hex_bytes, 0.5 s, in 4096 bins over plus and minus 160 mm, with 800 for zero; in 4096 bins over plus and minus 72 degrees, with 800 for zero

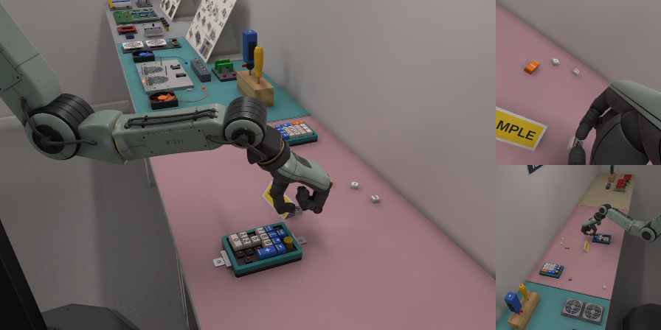R 105 550 668, -2 100 -1, 97 3 23, 4, tips 22 39 128, 25 70 131, 8 54 76, -14 52 68. Base. Camera 603, 0 54 84, 100 0 0

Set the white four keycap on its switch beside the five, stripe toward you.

7D95F28138387C43D5FFB800800800800800800800800800800800800800800800
